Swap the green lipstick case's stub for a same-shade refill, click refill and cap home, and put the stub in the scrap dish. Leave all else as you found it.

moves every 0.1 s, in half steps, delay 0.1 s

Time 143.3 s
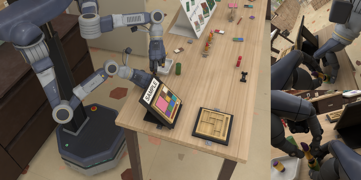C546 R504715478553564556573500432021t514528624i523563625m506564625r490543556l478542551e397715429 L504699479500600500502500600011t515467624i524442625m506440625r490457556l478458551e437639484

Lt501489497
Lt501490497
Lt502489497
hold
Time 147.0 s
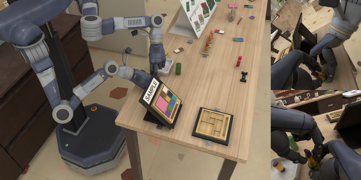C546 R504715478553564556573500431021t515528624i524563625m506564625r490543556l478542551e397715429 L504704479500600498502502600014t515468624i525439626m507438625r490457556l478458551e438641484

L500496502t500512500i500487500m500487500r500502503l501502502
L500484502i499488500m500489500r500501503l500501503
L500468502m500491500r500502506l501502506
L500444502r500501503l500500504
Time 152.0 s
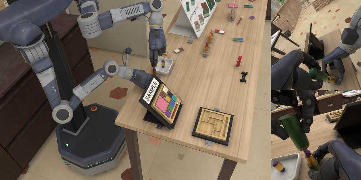C546 R504715478553564556573500431021t516528624i524563626m507564625r490543556l478542551e397715429 L505685479500600500501500600020t515471624i524437625m506437625r490458556l478458551e437638484

Lt501487497
Lm500506498
L500504502t502480493i498511496m499509496r500500501l500500501
L500512502502500500500t503472489i498515494m499513494
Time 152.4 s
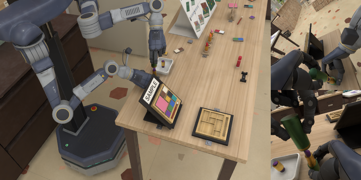C546 R504715478553564556573500431021t515528624i524563626m507564625r490543556l478542551e397715429 L505685479500600500502500600020t515472624i524437625m506437625r490457556l478458551e437638484

L500522502i498515495
L500530502t503471489i498516494m500514494r500499499l501500500
L500534502
L500534502
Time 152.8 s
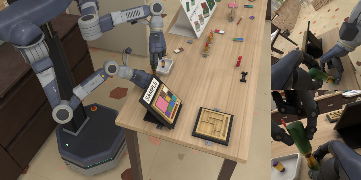C546 R504715478553564556573500431021t515528624i524563626m507564625r490543556l478542551e397715429 L505690479500600501502499600018t515470624i524437625m506437625r490457557l478458552e437641484

L500532502e504510501
L499530504
L498526502
L500524502
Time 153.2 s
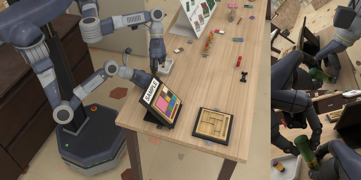C546 R504715478553564556573500431021t516528624i524563626m507564625r490543556l478542551e397716429 L505697479500600501502499600018t515470624i524437625m506437625r490457556l478458551e437644484

L498522502
L500520502
L500520502
L498524502
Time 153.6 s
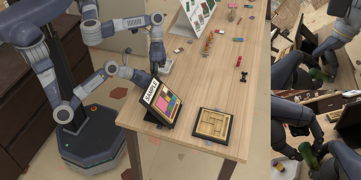C546 R504715478553564556573500431021t515528624i524563626m507564625r490543556l478542551e397716429 L505702479500600500501500600018t515471624i524437625m506437625r490457556l478458551e437647483

L500520502
L499508504
L499498504
L500490502
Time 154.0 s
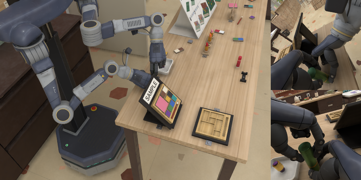C546 R504715478553564556573500431021t516528624i524563626m507564625r490543556l478542551e397716429 L505703479500600500502500600018t515471624i525438625m506437625r490457556l478458551e437648483

L499488504
hold
L498490502
Lt504473489i497515495m499513494
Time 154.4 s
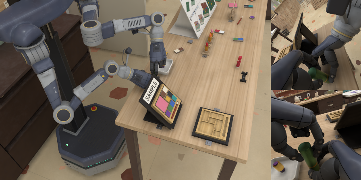C546 R504715478553564556573500432021t516528624i524563626m507564625r490543556l478542551e398716429 L505702479500600501502499600018t515471624i525438625m506437625r490457556l478458551e437647483

hold
R498504500t500511497i499494498m499495499 L500494502t504474490
R498502500t500499500i500499500m500499500 L500500502
R500500502t500498500i500501500m500501500
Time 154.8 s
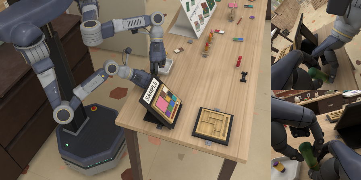C546 R504714478553564556573500432021t516528624i524564626m507564625r490543556l478542551e398716429 L505702479500600501502499600018t515470624i525437625m505437625r490457556l478458551e437647483

Rt500498500i500503500m500503500
R498498502t500497500i500504500m500504500
Rt500493500i500510500m500508500r500499502l500499501 Lt503475491m500512495
R495492497t499490500i499511500m500510500r501497503l501497503
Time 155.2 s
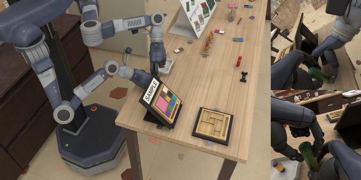C546 R504715478552564556573500431027t516525624i524566626m507567625r490543556l478542551e398716429 L505702479500600501502499600018t515470624i525437625m505438625r490457556l478458551e437647483

R489486492t499493500r500498506l501498505
R480474479m499505500r500499504e484492490 L500492500e506490501
R466460466r500500503e475492485 L505482495
R450448465r500500502l500501503e471496484 L525480479
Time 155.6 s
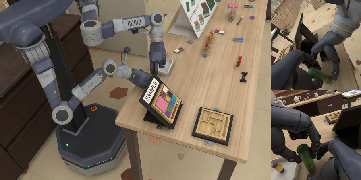C546 R501710474553564556573500431046t515516624i524577626m507577625r490540561l479539556e394715427 L505701479500600501502499600018t515471624i525437625m506438625r490457556l478458551e438646484

R434444472r500500502e470500486 L550490457
R428444483r500500502 L567496442
R430450494r500500502l500500501 L577498436
R443460500r500500502 L569502443e565506524
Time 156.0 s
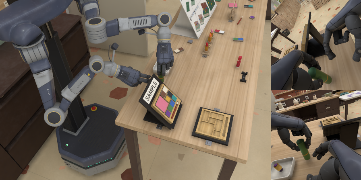C546 R489700469553564556572500431047t515516624i524577626m506577625r490540563l478540558e389715426 L515699470499600501502499600018t515471624i525437625m506438625r490457556l478458551e445646485

R459472502r500500502l500499501e493496492 L547510459e547506520
R475484503 L525514477e530508512
Re506500491 L510516492
Rl501500501 L500510500
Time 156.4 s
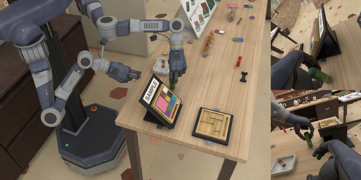C546 R480694469553564556573500431047t515516624i524577626m506577625r490540566l478539559e386715426 L526701460499600501502499600018t515471624i525437625m506438625r490457556l478458551e455647489

hold
hold
hold
Lt501479493i497512496m500509497
Lt500492498i499505499m500503499
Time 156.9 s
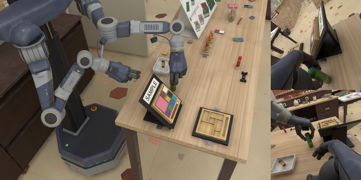C546 R479693469552564556573500431047t515516624i524577626m506577625r490540566l479539560e387715425 L526702460500600501502499600018t515471624i525437625m506438625r490457556l478458551e455648489

Lt500501500i500499500m500499500
Lt500502500i501498500m500498500
Lt501503500i500497500m500497500
Lt500503500i500496500m500496500
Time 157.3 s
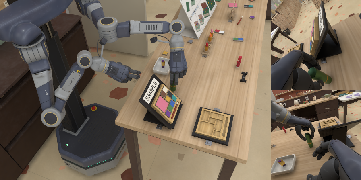C546 R479694469552564556573500431047t515516624i524577626m506577625r490540566l479539560e387715425 L526702460500600501502499600023t515473624i525435625m505436625r490457556l478458551e455648489

Lt500510500i499489500m500489500r500501502l500500502
R498498502 Lt500512500i499487500m500487500r500502506l500502505
Lt500509500m501489500r500502504l500501503
Lr500503504l501502505
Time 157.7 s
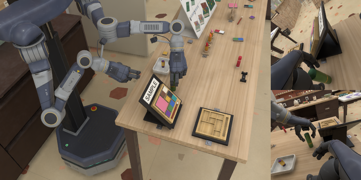C546 R479693469552564556573500431047t515516624i524577626m506577625r490540566l479539560e387715425 L526702460500600501502499600047t515485624i524422626m506423625r490459560l478459555e455648489

Lr500502504
Ll500501504
Ll500500502
Lr500500502
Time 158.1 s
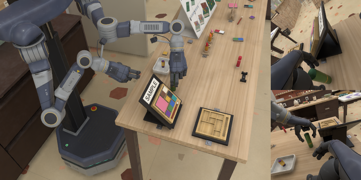C546 R479693469552564556573500431047t515516624i524577626m506577625r490540566l479539560e387715425 L526702460500600501502499600050t515486624i524421626m506421625r490461565l479460559e455648489

L500498502r500499501l500500501
Lr500499501
L500496502r500499501
L498488502
L498476502
L497454504e505474503
